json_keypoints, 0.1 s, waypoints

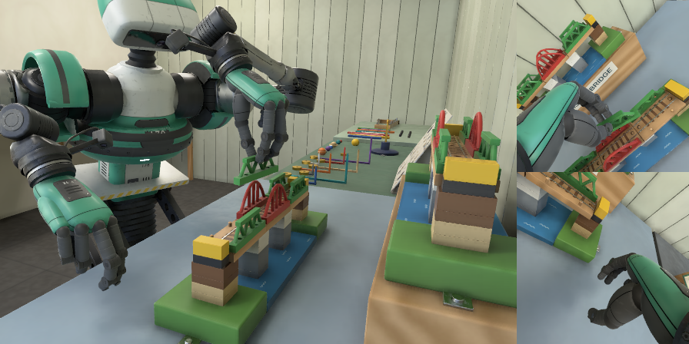R 472 -287 68, 1 0 -100, 98 20 1, 50, tips 15 14 125, 24 80 125, 6 79 125, -10 40 66, -22 39 60. L 543 -44 218, 1 1 -100, -98 -18 -1, 4, tips 15 -37 124, 23 -56 125, 6 -56 125, -10 -43 56, -22 -42 51. Base. Camera 972 -464 331, -69 68 -23, 70 72 2
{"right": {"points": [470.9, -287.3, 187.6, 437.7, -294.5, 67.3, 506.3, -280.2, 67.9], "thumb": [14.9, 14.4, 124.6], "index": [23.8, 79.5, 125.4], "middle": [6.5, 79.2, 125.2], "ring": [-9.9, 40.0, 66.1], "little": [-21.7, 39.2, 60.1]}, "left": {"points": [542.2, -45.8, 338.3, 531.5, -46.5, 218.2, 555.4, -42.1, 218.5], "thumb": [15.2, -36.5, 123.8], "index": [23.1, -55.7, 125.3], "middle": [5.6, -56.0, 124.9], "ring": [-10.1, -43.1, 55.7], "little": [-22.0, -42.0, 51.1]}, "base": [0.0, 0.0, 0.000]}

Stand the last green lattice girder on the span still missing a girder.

{"right": {"points": [471.1, -287.5, 186.9, 438.4, -294.9, 66.6, 506.4, -280.1, 67.3], "thumb": [15.1, 14.3, 124.8], "index": [23.8, 78.7, 125.6], "middle": [6.4, 79.0, 125.3], "ring": [-9.8, 40.2, 65.8], "little": [-21.5, 39.2, 60.1]}, "left": {"points": [542.0, -76.4, 335.9, 534.5, -78.7, 215.7, 553.7, -73.3, 216.1], "thumb": [16.3, -48.4, 119.6], "index": [22.5, -49.0, 123.3], "middle": [5.5, -51.2, 122.7], "ring": [-10.2, -43.3, 55.4], "little": [-20.9, -40.3, 52.0]}, "base": [-0.2, 0.2, 0.000]}
